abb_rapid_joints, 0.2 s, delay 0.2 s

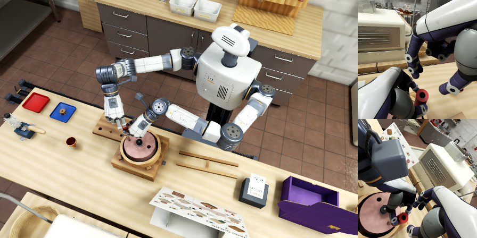R joints 87 45 -45 83 89 -96 -10, 590 -249 1198, 0 0 -100, 68 73 0, 40, tips 15 19 124, 24 72 125, 6 75 125, -10 40 66, -21 39 60. L joints 98 -2 -85 81 53 -67 119, 590 -237 1129, 13 -66 -74, -97 -22 3, 14, tips 16 -23 124, 16 -59 125, 6 -45 63, -10 -43 56, -22 -42 51. Torso joints 677. Base. Camera 937 243 2134, -46 -26 -85, -55 83 4
T_ROB_R: MoveAbsJ [87.1,44.7,-44.7,83.3,88.7,-96.1,-9.6], vmax, fine, tool0;
T_ROB_R: g_MoveTo 39.6;
T_ROB_R: Set_thumb [15.0,19.0,124.3];
T_ROB_R: Set_index [23.9,72.0,125.4];
T_ROB_R: Set_middle [6.2,75.2,125.2];
T_ROB_R: Set_ring [-9.6,39.9,65.7];
T_ROB_R: Set_little [-21.4,39.1,59.5];
T_ROB_L: MoveAbsJ [98.2,-2.2,-84.5,80.7,52.8,-66.5,119.0], vmax, fine, tool0;
T_ROB_L: g_MoveTo 13.8;
T_ROB_L: Set_thumb [15.9,-23.0,124.4];
T_ROB_L: Set_index [16.3,-59.0,125.1];
T_ROB_L: Set_middle [6.5,-44.6,63.1];
T_ROB_L: Set_ring [-10.2,-42.9,56.2];
T_ROB_L: Set_little [-21.9,-42.0,50.7];
Set_torso [677.2];
Set_base [0.0,0.0,0.0];

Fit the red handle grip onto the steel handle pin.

T_ROB_R: MoveAbsJ [87.0,44.7,-44.7,83.3,88.7,-96.1,-9.6], vmax, fine, tool0;
T_ROB_R: g_MoveTo 26.5;
T_ROB_R: Set_thumb [15.0,25.0,124.3];
T_ROB_R: Set_index [23.9,63.9,125.4];
T_ROB_R: Set_middle [6.2,67.1,125.2];
T_ROB_R: Set_ring [-9.6,39.9,65.9];
T_ROB_R: Set_little [-21.2,39.1,59.2];
T_ROB_L: MoveAbsJ [98.2,-2.3,-84.6,80.6,52.8,-66.5,119.0], vmax, fine, tool0;
T_ROB_L: g_MoveTo 0.0;
T_ROB_L: Set_thumb [17.2,-35.2,122.1];
T_ROB_L: Set_index [17.7,-47.6,121.4];
T_ROB_L: Set_middle [6.5,-44.7,63.1];
T_ROB_L: Set_ring [-10.6,-42.4,56.0];
T_ROB_L: Set_little [-21.5,-42.0,50.6];
